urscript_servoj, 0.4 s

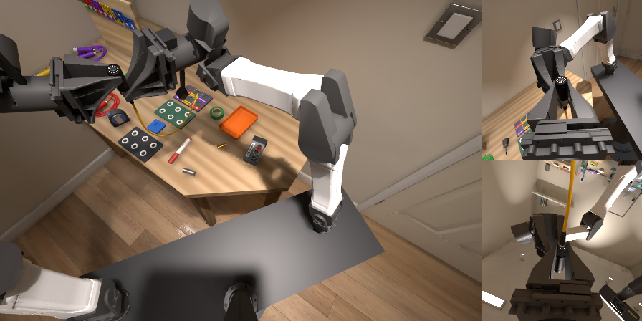R joints 29 22 82 -41 8 14, 386 78 408, -37 93 7, -91 -35 -22, 17. L joints 8 10 68 75 16 107, 376 79 460, -1 -97 -25, -98 6 -18, 22. Camera 16 -23 689, 46 -17 -87, -35 -94 0
servoj([0.5113, 0.3853, 1.4244, -0.7146, 0.1481, 0.2487]) # right
rq_move(197) # right
servoj([0.1387, 0.1829, 1.1896, 1.3077, 0.2802, 1.8629]) # left
rq_move(180) # left

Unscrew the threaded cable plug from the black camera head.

servoj([0.5580, 0.1572, 1.7023, -0.5523, 0.5234, 0.0448]) # right
rq_move(213) # right
servoj([0.1372, 0.1829, 1.1896, 1.3078, 0.2807, 1.8651]) # left
rq_move(214) # left
